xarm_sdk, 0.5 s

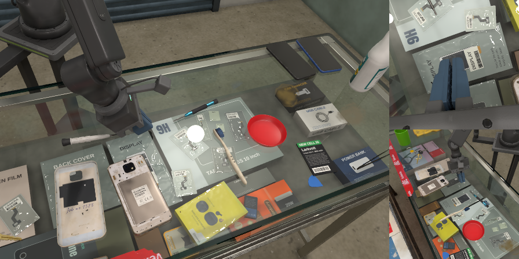R 400 -199 21, 39 31 -87, 63 -78 0, 2. Camera 609 -551 537, -16 60 -79, 92 38 10
arm.set_servo_cartesian([400.4, -198.9, 21.0, 179.9, -29.8, 39.1])
arm.set_gripper_position(17)

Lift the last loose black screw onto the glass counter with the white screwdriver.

arm.set_servo_cartesian([400.0, -198.4, 19.0, 180.0, -30.0, 39.2])
arm.set_gripper_position(162)
